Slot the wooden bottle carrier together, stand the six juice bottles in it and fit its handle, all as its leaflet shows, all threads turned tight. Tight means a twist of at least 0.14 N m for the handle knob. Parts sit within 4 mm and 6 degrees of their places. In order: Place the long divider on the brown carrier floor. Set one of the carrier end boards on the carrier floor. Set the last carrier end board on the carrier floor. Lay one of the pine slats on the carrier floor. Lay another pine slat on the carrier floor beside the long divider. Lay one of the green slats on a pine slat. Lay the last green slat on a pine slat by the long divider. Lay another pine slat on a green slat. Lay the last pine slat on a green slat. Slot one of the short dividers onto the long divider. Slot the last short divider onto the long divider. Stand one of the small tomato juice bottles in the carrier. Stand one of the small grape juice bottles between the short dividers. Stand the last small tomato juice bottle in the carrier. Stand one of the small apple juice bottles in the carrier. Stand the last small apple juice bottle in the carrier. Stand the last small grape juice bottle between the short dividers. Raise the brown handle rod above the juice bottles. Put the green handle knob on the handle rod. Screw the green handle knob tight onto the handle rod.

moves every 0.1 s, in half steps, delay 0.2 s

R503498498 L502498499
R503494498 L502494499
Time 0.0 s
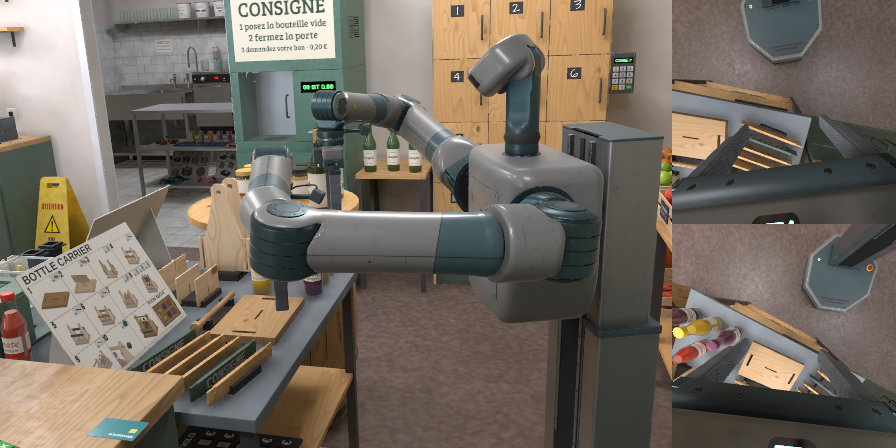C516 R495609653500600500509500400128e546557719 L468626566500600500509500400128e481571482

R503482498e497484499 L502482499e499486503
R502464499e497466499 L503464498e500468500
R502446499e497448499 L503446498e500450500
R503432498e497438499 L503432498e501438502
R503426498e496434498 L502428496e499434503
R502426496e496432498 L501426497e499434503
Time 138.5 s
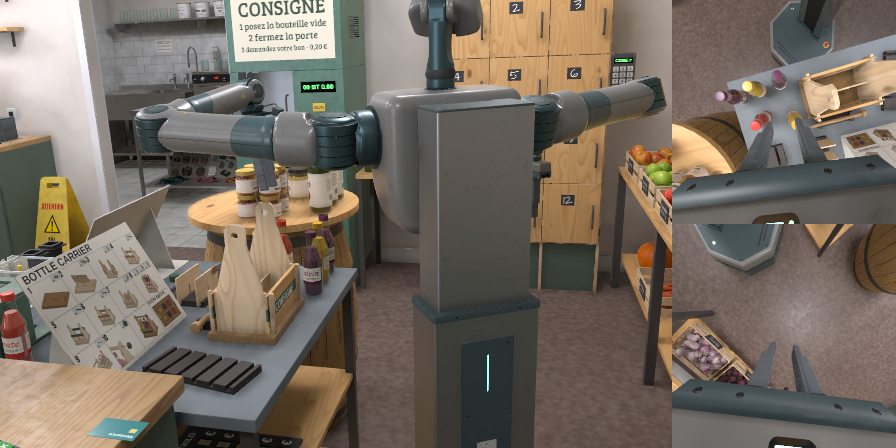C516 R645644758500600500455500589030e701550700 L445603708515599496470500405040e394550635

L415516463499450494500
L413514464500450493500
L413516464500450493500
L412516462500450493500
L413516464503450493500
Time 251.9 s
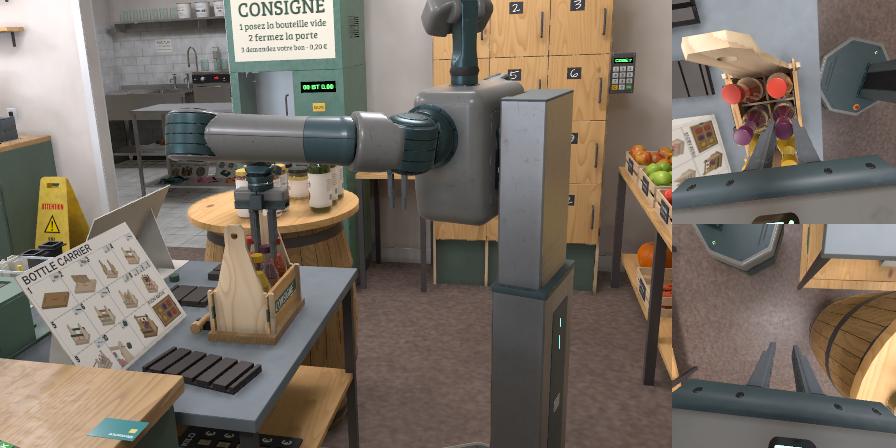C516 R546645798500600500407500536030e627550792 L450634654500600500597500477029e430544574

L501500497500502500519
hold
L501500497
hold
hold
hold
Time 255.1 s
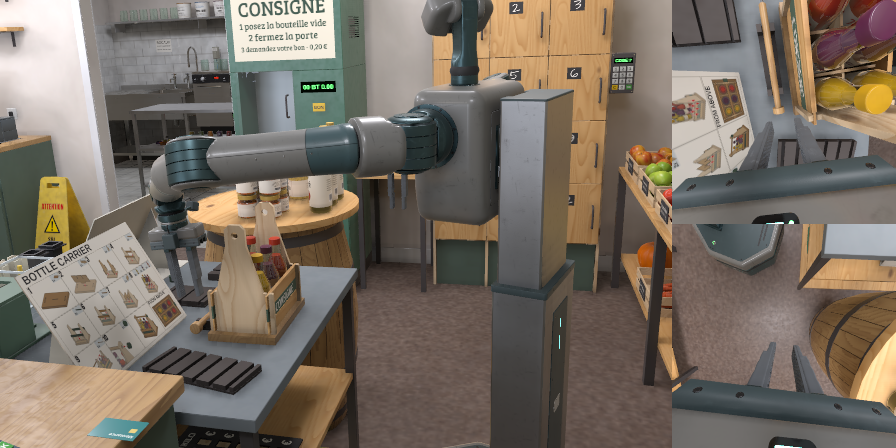C516 R546645798500600500407500536030e627550792 L404655636512599497596487475039e431558566

L502544499
L501522497
hold
hold
hold
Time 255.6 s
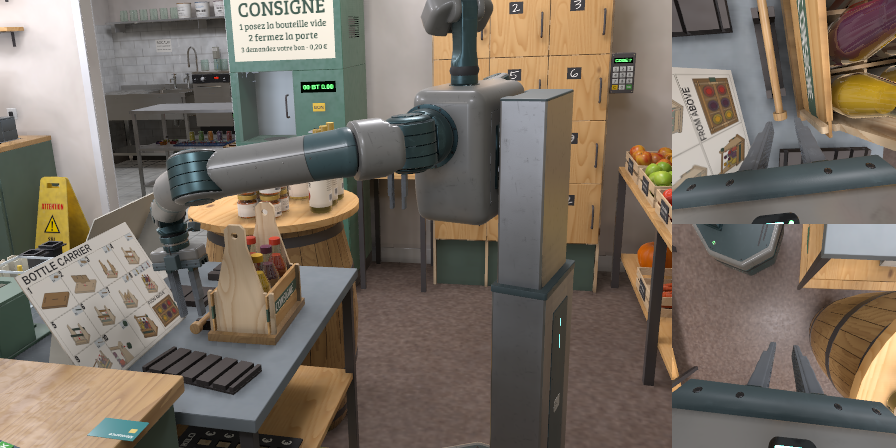C516 R546645798500600500407500536030e627550792 L404665636513599497596487475039e431563568

L502498499
hold
L503498501
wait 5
L502514499
L502532499
L501552497
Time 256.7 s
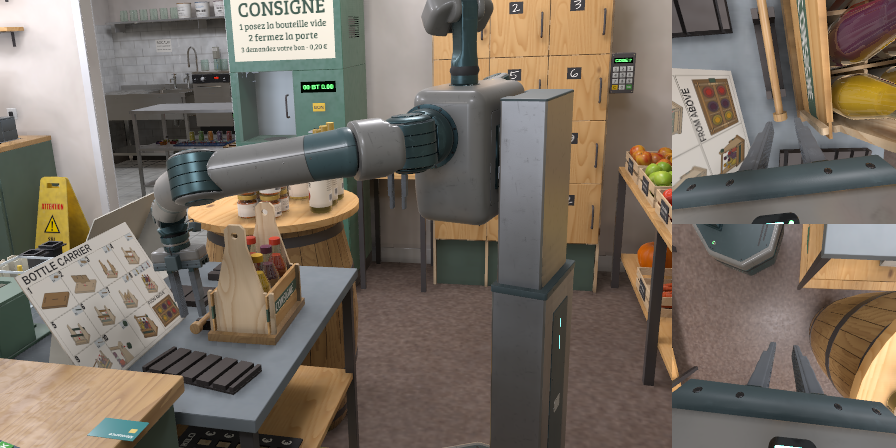C516 R546645798500600500407500536030e627550792 L404665636513599497596487475039e431563568

L501564497
L499558498
L502544499
hold
L502510499
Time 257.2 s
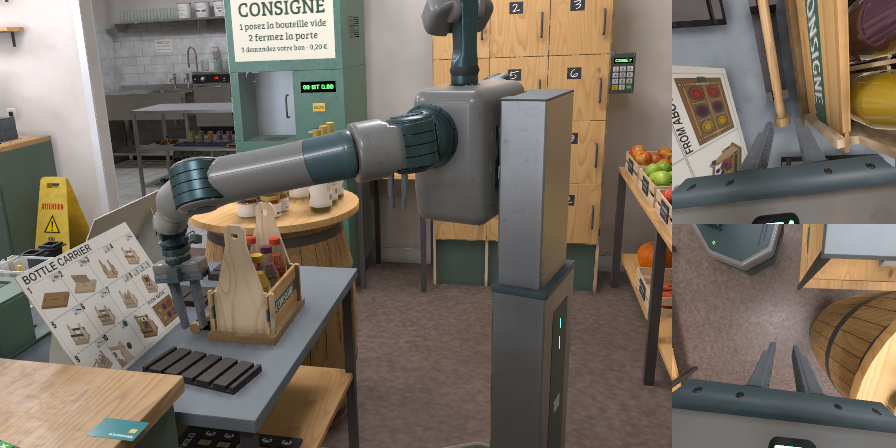C516 R546645798500600500407500536030e627550792 L404675636513599497596487475039e431570571

hold
hold
L501500497500500500461
hold
hold
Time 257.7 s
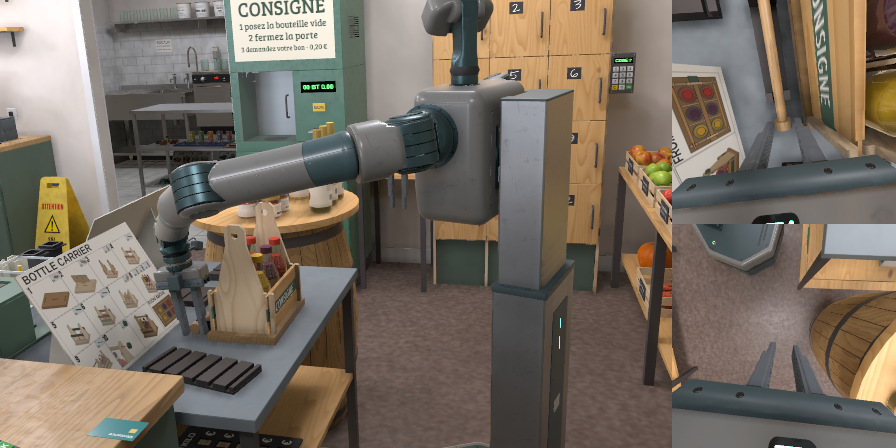C516 R546645798500600500407500536030e627550792 L404677636513599497596487475039e431570571

hold
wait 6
R504484479 L501484497
R508466458 L501466497
R510446431 L501442497
R514432410 L502420499e498456485
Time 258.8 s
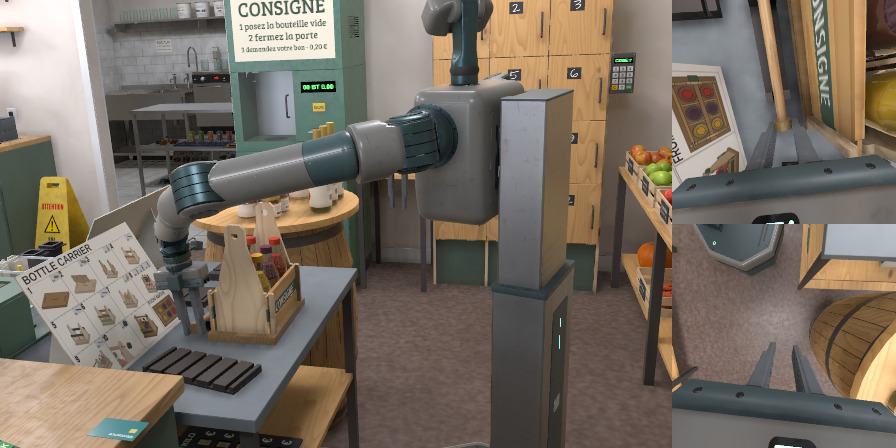C516 R546643796500600500407500536030e628550792 L404676636513599497596487475029e431570571

R517424399 L501398497e496446486
R517422396 L502382499e499438482
R516430406 L502370499e500434481
R512440423 L502368499
R511462449 L502382499
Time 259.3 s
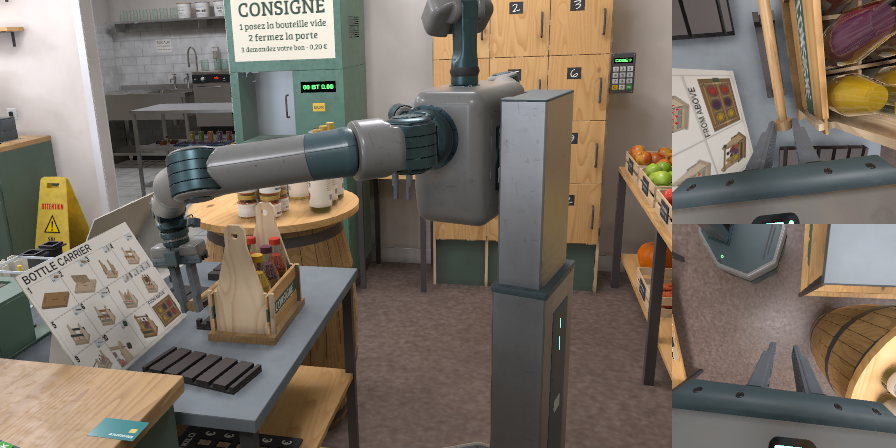C516 R549629778499600501407499536030e632548790 L404657636512599497596488475029e431559566

R506478471 L502402499
L502436499
hold
L501486497
L501494497
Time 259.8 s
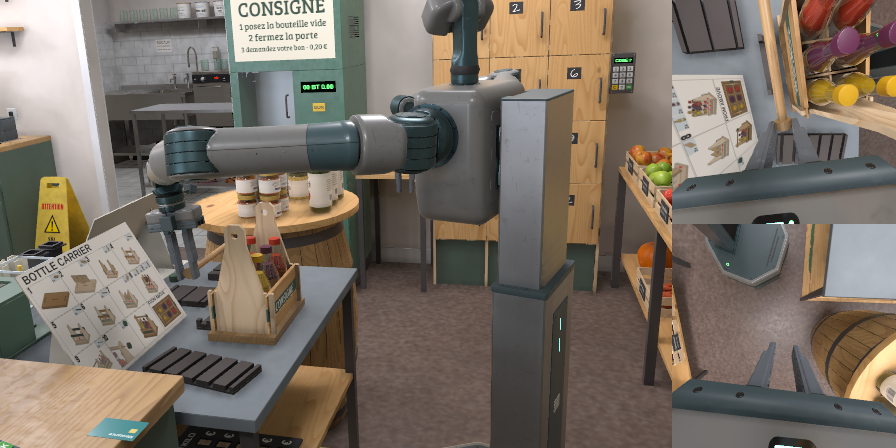C516 R550624771500600500407500536030e632546790 L404639636513599497596487475029e432551563

R502498499
hold
hold
B501500505
B502500514
B504499525
